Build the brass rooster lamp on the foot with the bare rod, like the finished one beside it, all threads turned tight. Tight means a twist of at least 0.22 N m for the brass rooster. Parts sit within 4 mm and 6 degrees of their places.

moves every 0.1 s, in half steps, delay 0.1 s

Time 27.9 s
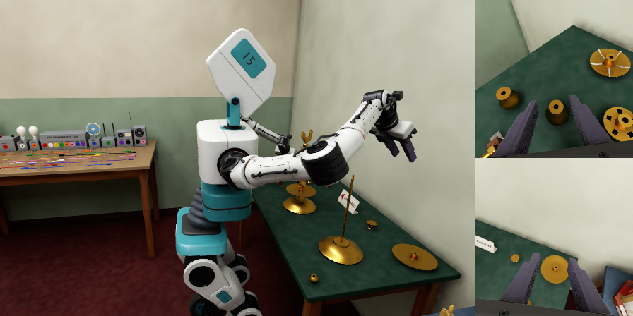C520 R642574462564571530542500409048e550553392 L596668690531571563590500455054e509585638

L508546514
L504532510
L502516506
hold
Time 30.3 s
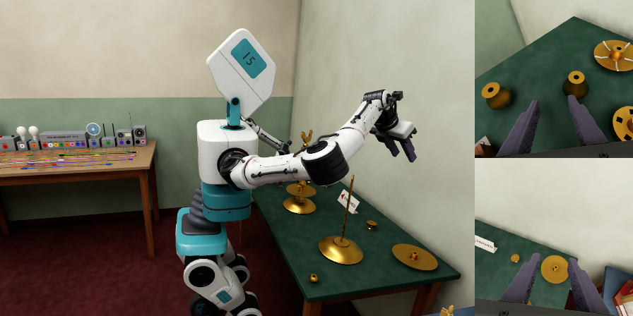C520 R642574462564571530542500409048e550553392 L597675692532571563589500455054e513588636

hold
L500492500
L500476498
L502462494500502500500
L508454492500506500500
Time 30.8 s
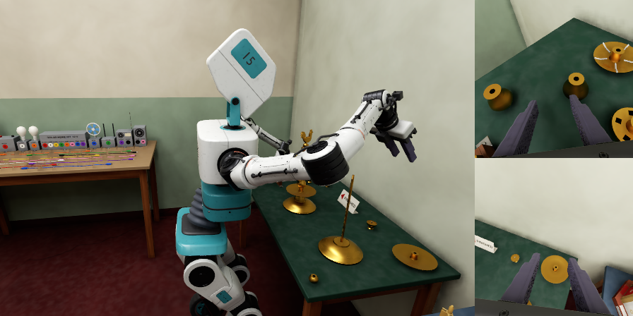C520 R642574462564571530542500409048e550553392 L597672692532571563589500455054e511586637

L522452498500514500500
L542454508500524500500
Re500500500 L548458514500528500500e506482498
L544458510500526500500
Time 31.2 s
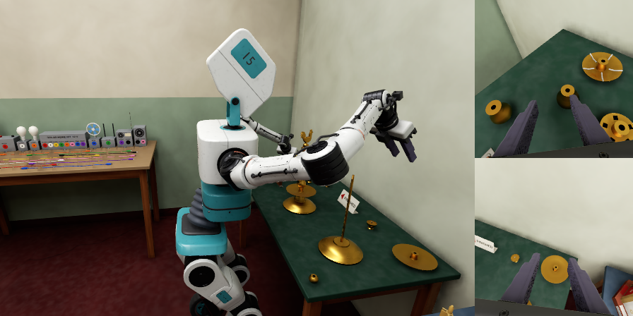C520 R642574462564571530542500409048e550553392 L603662692540571559583500444054e510583638

L530472506500518500500
L518498502500512498500
L508514500
L502510500500502500500
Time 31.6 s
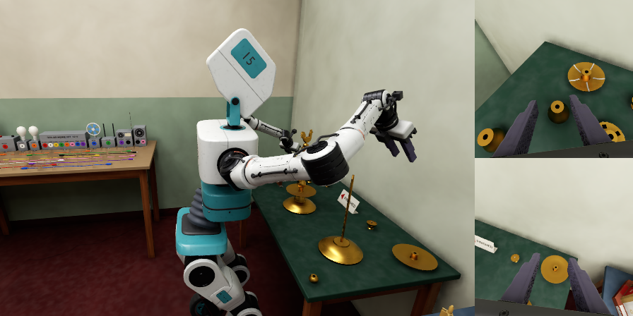C520 R642574462564571530542500409048e550553392 L609658693547571553575500434054e511583637

L502502500
hold
hold
L506526508
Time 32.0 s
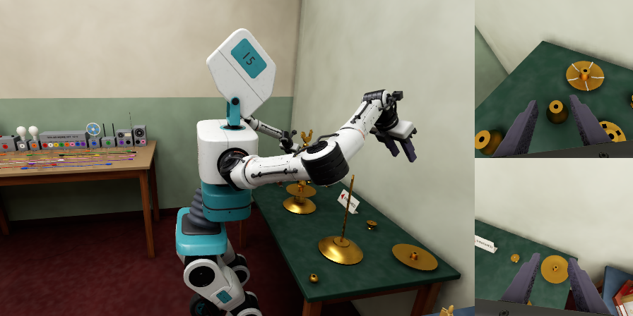C520 R642574462564571530542500409048e550553392 L610659693547571553575500434054e511583637

L514550514
L518562516
L516558516
L512546514
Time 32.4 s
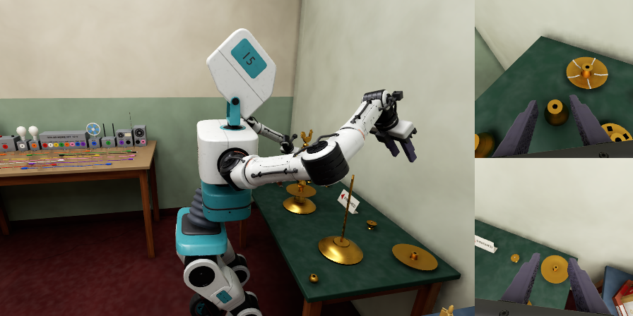C520 R642574462564571530542500409048e550553392 L612669696547571553575500434054e520590633

L508532510
L504516506
hold
L502500500
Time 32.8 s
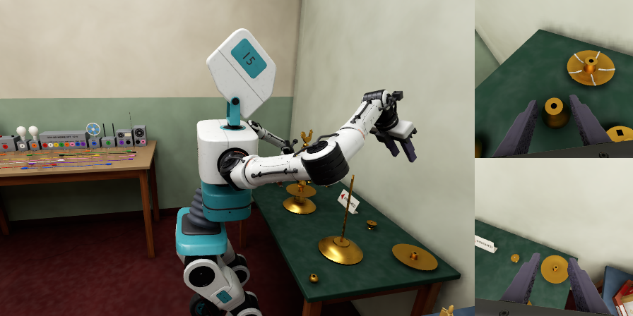C520 R642574462564571530542500409048e550553392 L614675698547571553575500434054e523594631

L502500498500500500460
L500500500500500500460
L500500500500500500460
hold
